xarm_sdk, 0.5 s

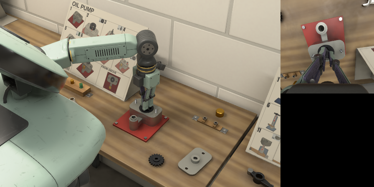R 665 43 75, 0 0 -100, 20 98 0, 9. Base. Camera -171 -540 914, 64 46 -62, 59 -81 0
arm.set_servo_cartesian([664.7, 43.3, 75.0, 179.9, 0.1, 168.6])
arm.set_gripper_position(64)
base.move(0.0, 0.0, 0.0)

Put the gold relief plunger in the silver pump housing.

arm.set_servo_cartesian([664.7, 43.3, 74.9, 179.9, 0.1, 168.6])
arm.set_gripper_position(151)
base.move(0.2, 0.0, 0.0)
